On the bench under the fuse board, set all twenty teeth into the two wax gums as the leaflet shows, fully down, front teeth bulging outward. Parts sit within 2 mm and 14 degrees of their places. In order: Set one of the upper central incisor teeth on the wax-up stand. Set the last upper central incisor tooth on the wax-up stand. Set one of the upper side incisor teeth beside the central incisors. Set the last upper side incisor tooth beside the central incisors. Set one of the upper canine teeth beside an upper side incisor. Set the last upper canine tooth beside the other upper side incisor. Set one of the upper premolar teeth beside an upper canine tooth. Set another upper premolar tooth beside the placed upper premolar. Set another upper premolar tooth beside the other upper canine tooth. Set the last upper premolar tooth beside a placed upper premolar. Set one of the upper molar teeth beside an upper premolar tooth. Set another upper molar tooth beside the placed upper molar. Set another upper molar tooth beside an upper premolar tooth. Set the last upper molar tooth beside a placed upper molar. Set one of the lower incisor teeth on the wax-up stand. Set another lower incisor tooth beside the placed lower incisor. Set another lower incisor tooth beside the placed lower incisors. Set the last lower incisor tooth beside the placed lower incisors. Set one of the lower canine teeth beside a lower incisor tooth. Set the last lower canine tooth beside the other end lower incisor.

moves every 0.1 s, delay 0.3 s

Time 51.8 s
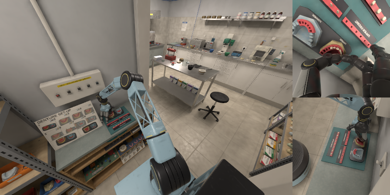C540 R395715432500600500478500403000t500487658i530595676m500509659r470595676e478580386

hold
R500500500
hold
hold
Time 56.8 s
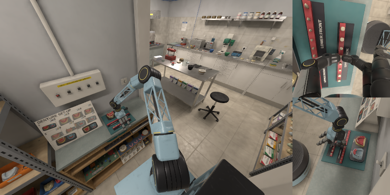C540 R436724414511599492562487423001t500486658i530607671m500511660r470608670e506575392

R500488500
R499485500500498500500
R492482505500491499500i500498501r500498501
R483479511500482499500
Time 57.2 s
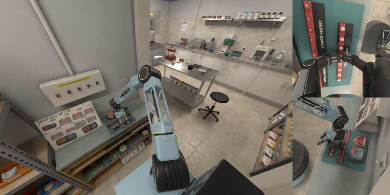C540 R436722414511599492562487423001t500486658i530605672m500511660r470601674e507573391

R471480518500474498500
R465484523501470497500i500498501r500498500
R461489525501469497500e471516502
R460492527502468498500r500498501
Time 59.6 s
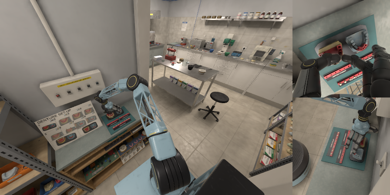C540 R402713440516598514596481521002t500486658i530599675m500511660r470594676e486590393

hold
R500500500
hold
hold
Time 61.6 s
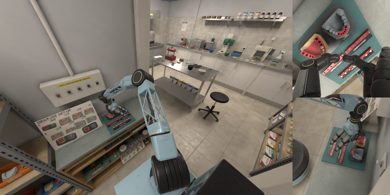C540 R420711429517598504596485476007t500484658i530621660m500514660r470624657e498579392

R535512482498529502500
R526513487499527502500
R515513493499520501500
R507510497499512501500
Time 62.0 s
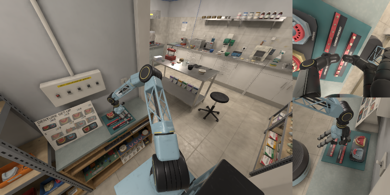C540 R436715420513599495576487436007t500484658i530624657m500514660r470624657e509572391

R502505499499506500500
hold
hold
hold
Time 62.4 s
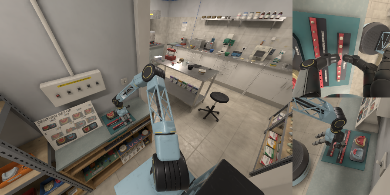C540 R441719418510599492561487422007t500484658i530624657m500514660r470624657e512572391

hold
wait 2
R500506500
R500512500
R500512500
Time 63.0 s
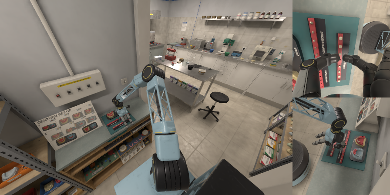C540 R441719418510599492561487422007t500484658i530624657m500514660r470624657e512572391

R500507500t500502500m500498500
R500502500500499500500t500505500m500495500
R499501500500498500500m500495500
Rt500502500m500498500
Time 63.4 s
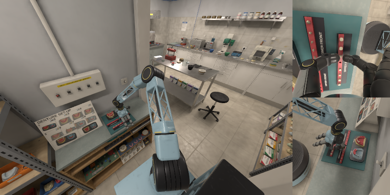C540 R441724418511599491561487422006t500484658i530624657m500513660r470624657e511575393

R500500500t500501498i500499501m500497497r500499501
Rt500502497i500495504m500494496r500494505
Ri500493506r500493506
Rt500504498i500493506r500492506
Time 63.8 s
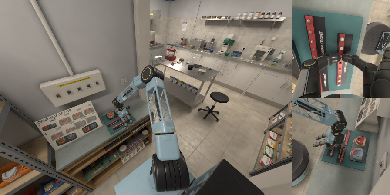C540 R441724418511599492562487423002t500486659i530624657m500512661r470624657e511575393

Ri500492506r500492506
Ri500492506r500492506
Ri500492506r500492505
Ri500492505r500492505
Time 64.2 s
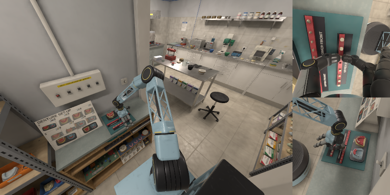C540 R441724418511599492562487423002t500486658i530617664m500511660r470616664e511575393

Ri500493504r500492505
Ri500497502r500492505
R500497500i500495503r500492505
R500493500i500495503r500492504
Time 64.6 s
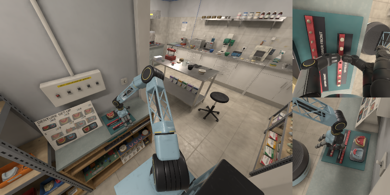C540 R441724418511599492562487423002t500486658i530606671m500511660r470606670e511575393

R500488500i500497502e501490495
R499485500500498500500t500504497i500498501
R493483503500491500500r500498501
R485481507500483499500i500500499m500495498
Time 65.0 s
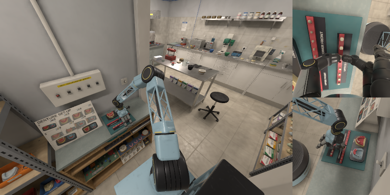C540 R441721418511599492562487423002t500486658i530602674m500511660r470597675e511573392

R474482513500477498500i500499500
R466485516500473498500i500498501
R463489518501471498500i500495502
R463491518501471498500
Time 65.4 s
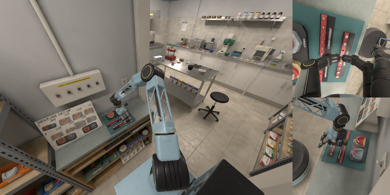C540 R434713421513599495578486439002t500486658i530601674m500511660r470595676e509572391

R463493519501471499500
R463496520502471499500i500498501
R464499521502471499500
R465500521502471499500
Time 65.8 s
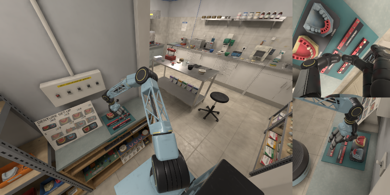C540 R419709430517599501596484477002t500486658i530596676m500511660r470595676e499580393

R473503519502474499500
R482505515502478500500
R490505510502485501500
R494503505502491501500
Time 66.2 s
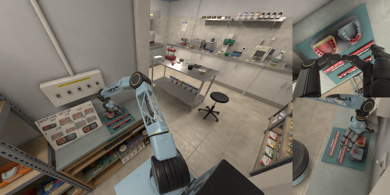C540 R405709438516598510597482518002t500486658i530595676m500511660r470595676e489588394

hold
R500500500501499500500
hold
R500500500
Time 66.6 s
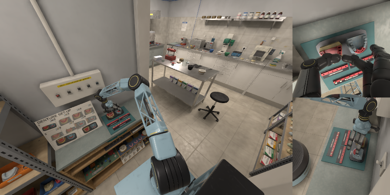C540 R401710441514598514593482533002t500486658i530595676m500511660r470595676e488590394

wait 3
R500505501
R499510501
R499509500
R500505500
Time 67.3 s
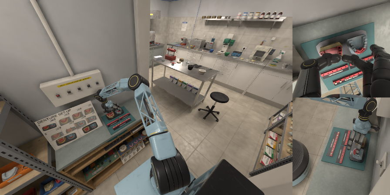C540 R401711442514598515593482533002t500486658i530595676m500511660r470595676e488591394

R501503500
R500503500
R500503500
hold
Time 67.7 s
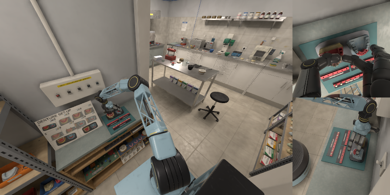C540 R401714442514598515593482533002t500486658i530595676m500511660r470595676e487592395

hold
hold
hold
R500501500
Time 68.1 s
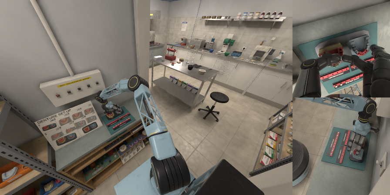C540 R401714442514598515593482533002t500486658i530595676m500511660r470595676e487593395

hold
hold
R501500500
R501501499
